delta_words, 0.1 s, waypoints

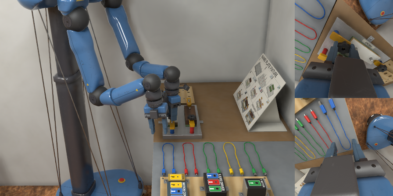R 25 825 1369, 12 99 -7, -96 13 25, 47. L 91 869 1572, -1 100 0, -38 0 92, 35. Base. Camera 964, -1 44 90, 100 3 0

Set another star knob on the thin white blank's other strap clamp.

R cw 1 L down 5 tipaway 0 close 11 B500500500
